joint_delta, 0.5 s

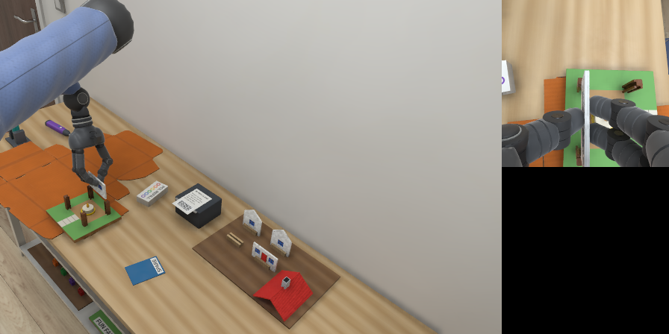R joints 98 0 -130 78 -75 25 7, 755 -24 135, -24 -32 -92, -90 44 8, 0, tips 0 -12 176, 15 11 177, -15 11 178. Torso joints 828. Camera -133 -790 1019, 78 22 -58, 33 -94 10

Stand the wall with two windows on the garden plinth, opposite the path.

R491498497493504495499501t500506498i500495498m500496499
